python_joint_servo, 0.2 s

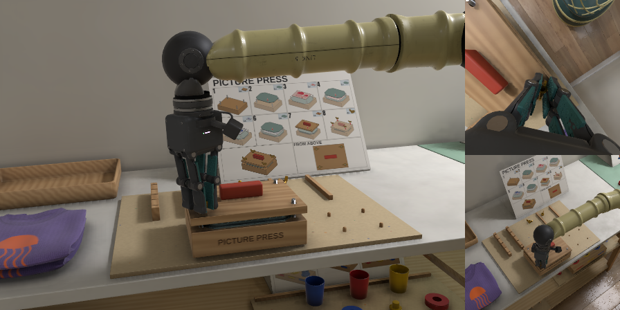R joints 91 10 88 92 91 89 -128, 686 195 112, 0 -1 -100, -51 86 -1, 13. Torso joints 580. Base. Camera -13 318 376, 93 -25 -26, -26 -96 -4
arm.servo_j([1.592, 0.171, 1.537, 1.614, 1.590, 1.546, -2.231])
arm.gripper.move(0.013)
torso.move(0.580)
base.move(0.000, 0.000, 0.000)

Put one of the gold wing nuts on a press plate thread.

arm.servo_j([1.580, 0.169, 1.535, 1.609, 1.580, 1.542, -2.233])
arm.gripper.move(0.000)
torso.move(0.582)
